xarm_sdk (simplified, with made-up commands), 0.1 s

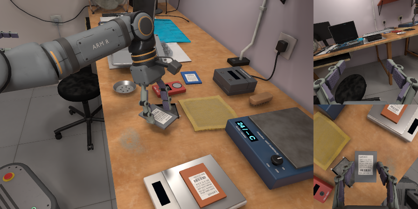R 478 -480 66, 1 -33 -94, -100 -3 0, 63. L 431 295 63, 79 -61 -7, -61 -76 -21, 106. Camera 102 -772 455, 62 49 -61, 64 -77 3
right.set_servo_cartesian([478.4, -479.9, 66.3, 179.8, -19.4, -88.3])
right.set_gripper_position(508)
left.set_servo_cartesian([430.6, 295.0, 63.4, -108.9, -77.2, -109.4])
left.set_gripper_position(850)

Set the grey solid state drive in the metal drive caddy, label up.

right.set_servo_cartesian([504.2, -463.0, 65.3, 180.4, -19.6, -70.0])
right.set_gripper_position(429)
left.set_servo_cartesian([430.5, 295.0, 63.4, -108.7, -77.2, -109.6])
